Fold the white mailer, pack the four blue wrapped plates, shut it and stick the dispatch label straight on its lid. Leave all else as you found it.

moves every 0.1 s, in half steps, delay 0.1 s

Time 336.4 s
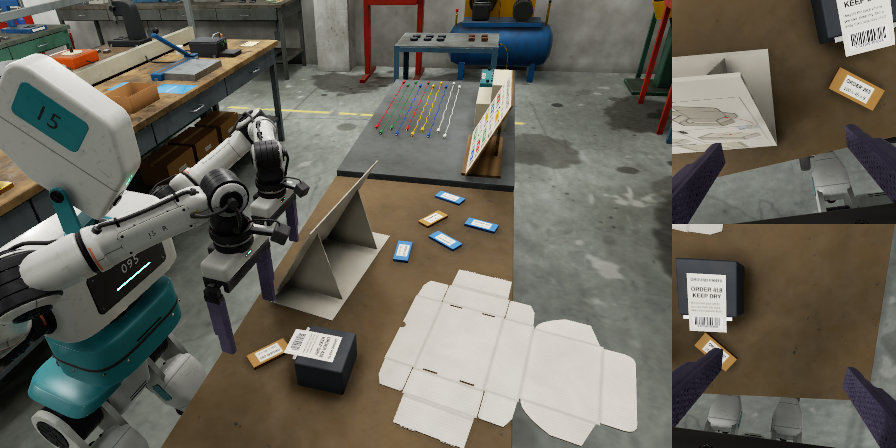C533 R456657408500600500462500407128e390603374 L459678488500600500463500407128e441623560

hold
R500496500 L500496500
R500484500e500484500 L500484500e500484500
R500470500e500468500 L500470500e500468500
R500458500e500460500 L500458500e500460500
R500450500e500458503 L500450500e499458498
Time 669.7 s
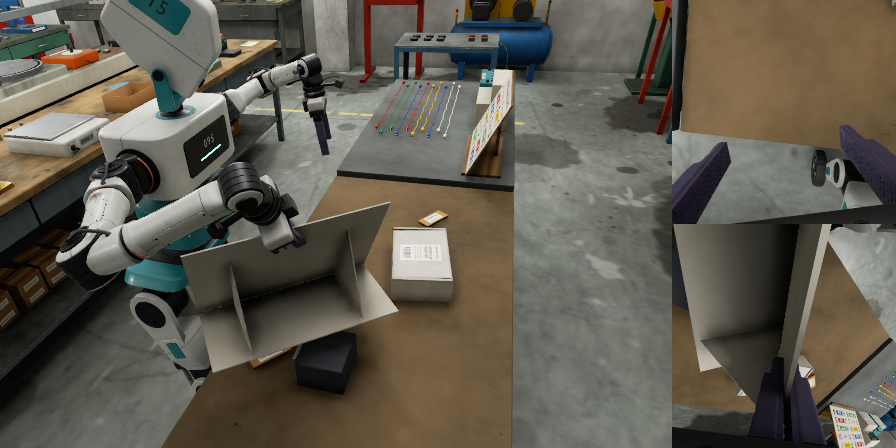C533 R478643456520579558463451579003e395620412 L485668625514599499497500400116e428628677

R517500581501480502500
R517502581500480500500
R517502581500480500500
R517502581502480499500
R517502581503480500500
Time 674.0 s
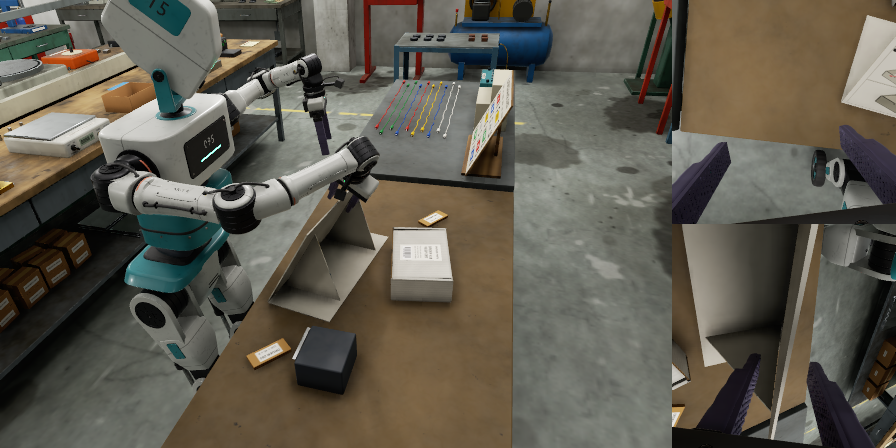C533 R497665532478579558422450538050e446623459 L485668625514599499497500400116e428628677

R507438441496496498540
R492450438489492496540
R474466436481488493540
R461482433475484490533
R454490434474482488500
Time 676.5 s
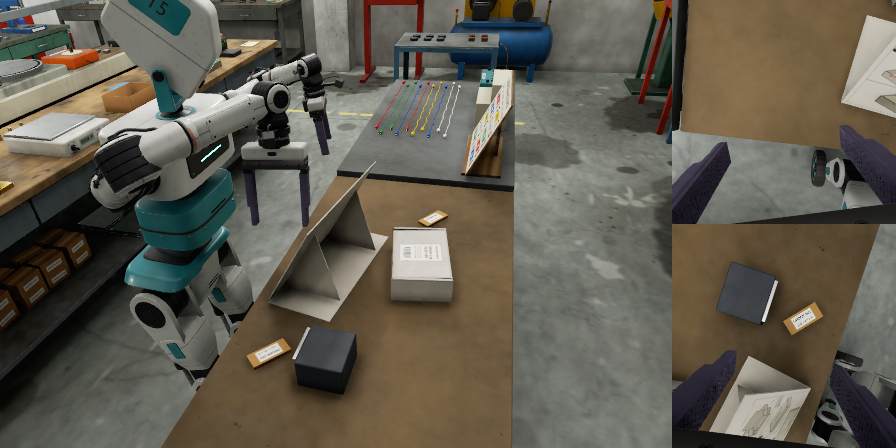C533 R465644470498598482401500511100e411587431 L485668625514599499497500400116e428628677

hold
hold
hold
hold
hold
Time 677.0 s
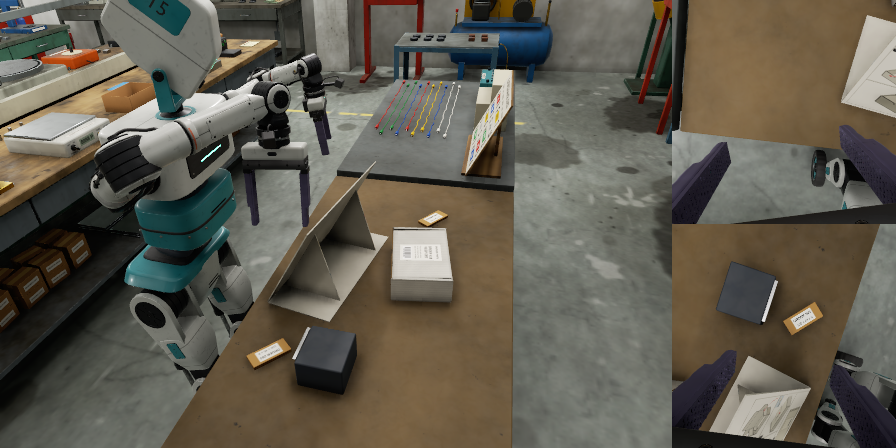C533 R465644470498598482401500511100e411587431 L485668625514599499497500400116e428628677

done
